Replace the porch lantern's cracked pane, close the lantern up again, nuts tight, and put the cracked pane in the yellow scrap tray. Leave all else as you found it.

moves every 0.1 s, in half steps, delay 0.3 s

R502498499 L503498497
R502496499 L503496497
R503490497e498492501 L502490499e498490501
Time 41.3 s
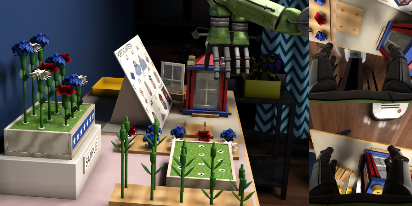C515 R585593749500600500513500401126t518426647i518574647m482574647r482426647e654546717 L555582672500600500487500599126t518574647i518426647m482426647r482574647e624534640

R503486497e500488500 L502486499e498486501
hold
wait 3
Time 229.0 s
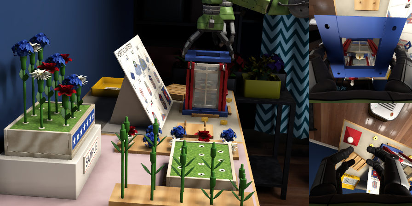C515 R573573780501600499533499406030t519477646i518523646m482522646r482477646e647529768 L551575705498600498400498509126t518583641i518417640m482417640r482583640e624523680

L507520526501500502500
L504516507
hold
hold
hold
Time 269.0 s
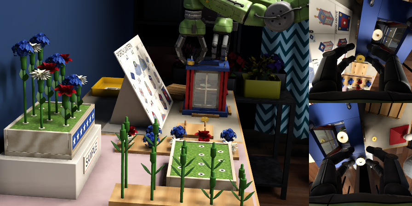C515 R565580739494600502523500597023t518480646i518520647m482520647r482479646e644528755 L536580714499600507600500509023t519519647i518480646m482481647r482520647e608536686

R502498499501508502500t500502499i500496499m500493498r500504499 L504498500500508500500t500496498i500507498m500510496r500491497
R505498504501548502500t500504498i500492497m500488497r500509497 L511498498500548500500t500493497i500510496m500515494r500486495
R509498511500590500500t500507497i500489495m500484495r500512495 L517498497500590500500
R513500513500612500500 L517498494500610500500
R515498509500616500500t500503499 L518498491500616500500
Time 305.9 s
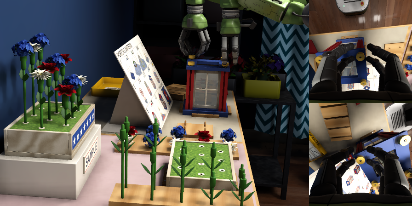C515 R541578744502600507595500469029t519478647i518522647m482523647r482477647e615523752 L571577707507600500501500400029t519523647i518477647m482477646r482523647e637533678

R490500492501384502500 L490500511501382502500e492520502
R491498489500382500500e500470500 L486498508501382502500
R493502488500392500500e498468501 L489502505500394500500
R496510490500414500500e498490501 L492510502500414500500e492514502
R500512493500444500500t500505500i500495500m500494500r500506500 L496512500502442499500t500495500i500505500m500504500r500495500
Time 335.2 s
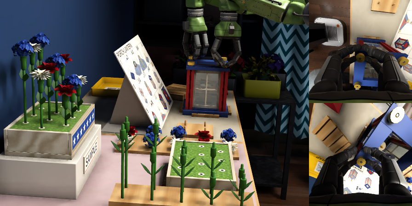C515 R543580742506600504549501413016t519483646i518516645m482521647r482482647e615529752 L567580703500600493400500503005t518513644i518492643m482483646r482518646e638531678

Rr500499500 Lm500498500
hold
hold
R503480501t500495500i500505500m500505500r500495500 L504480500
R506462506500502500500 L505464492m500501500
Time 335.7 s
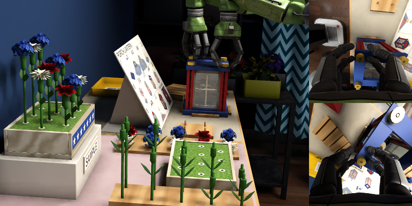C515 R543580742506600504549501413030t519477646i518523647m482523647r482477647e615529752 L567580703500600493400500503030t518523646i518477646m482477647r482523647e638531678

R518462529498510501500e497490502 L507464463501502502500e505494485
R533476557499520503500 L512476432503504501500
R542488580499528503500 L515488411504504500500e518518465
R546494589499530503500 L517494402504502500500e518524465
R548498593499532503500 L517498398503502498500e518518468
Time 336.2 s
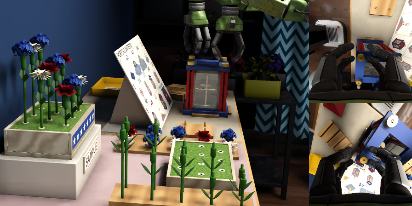C515 R546574748505600503542501409039t519472646i518528647m482528647r482472647e618528755 L568574695499600494400500505030t518523646i518477646m482477646r482523647e640530675

R547500596499534503500 L515498399502504499500e516510469
R547502596499534503500 L515500406502504499500e514510473
R546502594499532503500 L514500416502502499500
R544514590499530503500 L511500437502502499500
R541532583500528500500 L507500458
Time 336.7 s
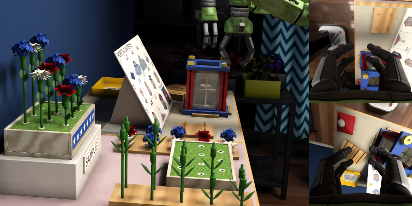C515 R557573770502600501516500401039t519472646i518528647m482528647r482472647e628533765 L571573671499600498400500507030t519523646i518477646m482477646r482523647e645534667

R531562558500520500500 L504500479
R515584533500512500500
R508592514
R504584502
R502562499501500502500
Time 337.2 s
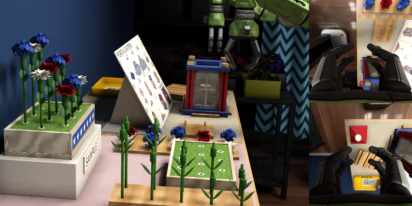C515 R567583790500600499493499400039t519472646i518528647m482528647r482472647e637542773 L573574659500600500400500509030t518523646i518477646m482477646r482523647e647534663

R503540498 L504498500
R503518498 L504498500501500502500
hold
hold
hold
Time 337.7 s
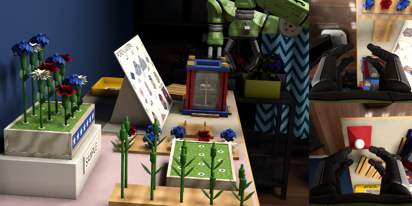C515 R567601791500600500491500400040t519472646i518528647m482528647r482472647e640552773 L573574659500600500400500509030t518523646i518477646m482477646r482523647e647534663

hold
hold
R503516501
R504532502
R507538503
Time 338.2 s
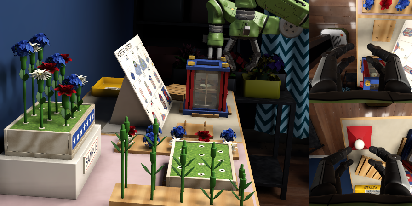C515 R567601791500600500491500400040t519472646i518528647m482528647r482472647e641552773 L573574659500600500400500509030t518523646i518477646m482477646r482523647e647534663

R505532504t500502500i500497500m500497500r500503500
R504518502t500508500i500491500m500491500r500509500
Rt500501500i500497500m500497500r500502500
Rt500505499i500492498m500492498r500508498
Rt500503500i500496500m500496500r500504500
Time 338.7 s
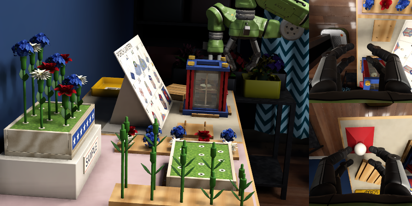C515 R567609792500600500491500400037t519473646i518527647m482527647r482473647e641554773 L573574659500600500400500509030t518523646i518477646m482477646r482523647e647534663

Ri500495500m500495500r500505500
Rt500499500i500499500m500501500r500499500
Rt500502499i500494498m500496499r500503499
R502496499t500507498i500489496m500492497r500508497
R502480499t500509497i500487495m500489496r500511496
R502458499t500509497
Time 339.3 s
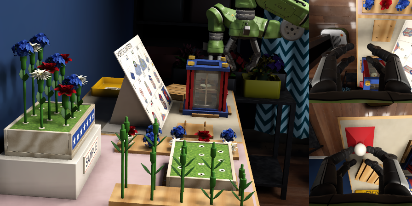C515 R567609792500600500491500400027t519478647i518521647m482519646r482481646e642555773 L573574659500600500400500509030t518523646i518477646m482477646r482523647e647534663

R503432501t500510497i500487496m500494498r500506498
R503412501
R502398499
R502394499
R500390500
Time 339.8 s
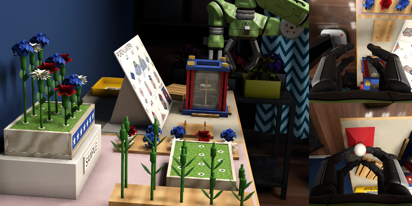C515 R567599792500600500491500400024t519479646i518519646m482508642r482492642e641551773 L573574659500600500400500509030t519523646i518477646m482477646r482523647e647534663

R501390497
R499392491
R497400476
R490426445
R481454415
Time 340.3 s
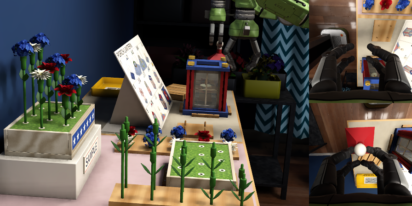C515 R567570792499600500491500400024t519479646i518520646m482507642r482493642e637533773 L573574659500600500400500509030t519523646i518477646m482477646r482523647e647534663

R474478401e482468464 Le497502499
R474492396500500500500e481476462 Le497504499
R474498396e480484460 Le497504499
R475500395 L503498501
R475498395
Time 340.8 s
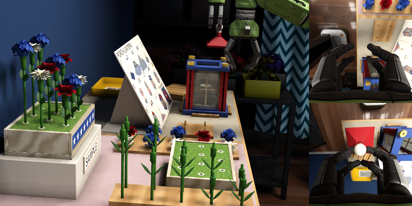C515 R563556776500600500491500400024t519479646i518520646m482507642r482493642e635521768 L573574659500600500400500509030t518523646i518477646m482477646r482523647e647534663

R477496397
R475498398
R475500398
R475500403
R481504415
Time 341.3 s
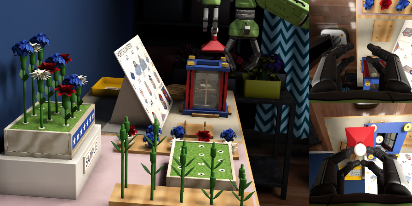C515 R555556747501600501491501400024t519479646i518520646m482507642r482493642e628518756 L573573659500600500400500509030t519523646i518477646m482477646r482523647e647535663

R489516448
R496524479
R501516497
R502504503
R503500505
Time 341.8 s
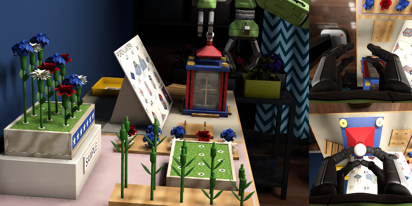C515 R549559723501600501491501400024t519479646i518520646m482507642r482493642e619520745 L573574658500600500400500509030t518523646i518477646m482477646r482523647e647535663

hold
hold
hold
R504506502
R505514504501502502500
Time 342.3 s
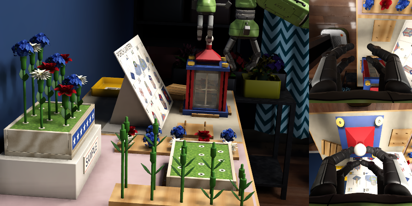C515 R549561723500600500491500400024t519479646i518520646m482507642r482493642e619521745 L573573659500600500400500509030t518523646i518477646m482477646r482523647e647535663

R505514504
R504510502
R504512502
R504512502
hold
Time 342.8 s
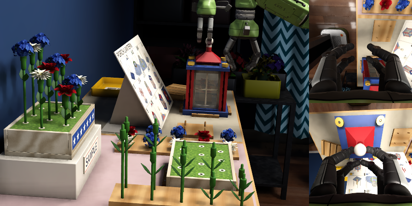C515 R549563724499600501490501400024t519479646i518520646m482507642r482493642e620523745 L573573659500600500400500509030t518523646i518477646m482477646r482523647e647535663

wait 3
Rt500507498i500489497
Rt500502499i500496499
Rt500499500i500501500m500501500r500499500
R503500501t500499500i500501500m500502500r500498500
Rt500498500i500502500m500503500r500497500
R503496501t500498500i500502500m500503500r500497500
R503480501t500494500i500506500m500509502r500491502
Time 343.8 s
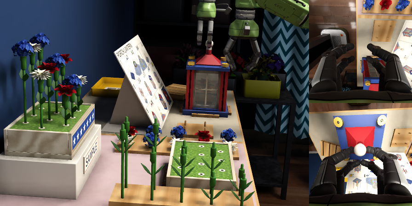C515 R549566724499600501490501400027t519478646i518521647m482508642r482492642e620525745 L573573659500600500400500509030t518523646i518477646m482477646r482523647e647535663

R503462505t500492500i500508500m500517503r500484503
R509446515t500494500i500507500m500517503r500483503
R521444530m500513502r500487502
R535462556r500493502
R548486578m500504501r500496501
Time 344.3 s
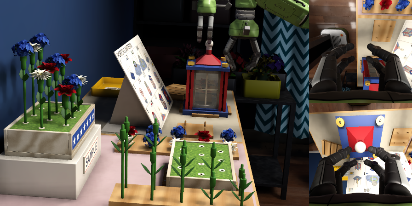C515 R549561724499600501490500400041t519471646i518527647m482520644r482480644e620522745 L573574659500600500400500509030t519523646i518477646m482477646r482523647e647535663

R553508590501500497500
R552522592
R551532591
R551536586
R550536584e555516532 Le497502499
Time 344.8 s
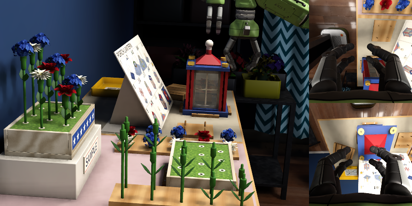C515 R559555742499600500490500400045t519469646i518530647m482530646r482470646e630519753 L573573659500600500400500509030t518523646i518477646m482477646r482523647e647535663

R550536585e551518530
R550538585e546526526
R551538583
R548532578
R541530571
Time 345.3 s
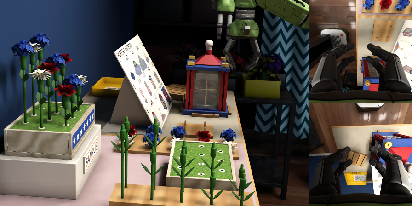C515 R572565765499600500491500400045t519469646i518530647m482530646r482470646e645526763 L573574659500600500400500509030t519523646i518477646m482477646r482523647e646535663

R530524552
R520514532
R512506516
hold
hold
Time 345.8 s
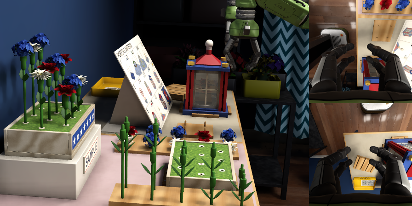C515 R583573782500600500491500400045t519469646i518530647m482530646r482470646e655532767 L573573659500600500400500509030t518523646i518477646m482477646r482523647e646535663

hold
hold
hold
hold
hold
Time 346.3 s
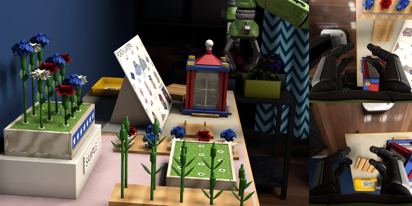C515 R584573784500600501491501400045t519469646i518530647m482530646r482470646e656532768 L573573659500600500400500509030t519523646i518477646m482477646r482523647e646535663

hold
hold
hold
hold
hold
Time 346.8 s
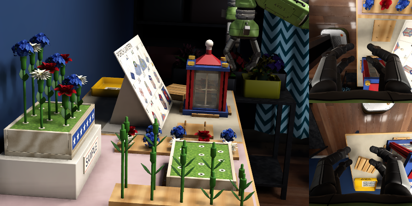C515 R583573784500600501490501400045t519469646i518530647m482530646r482470646e656532768 L573573659500600500400500509030t518523646i518477646m482477646r482523647e646535663

done
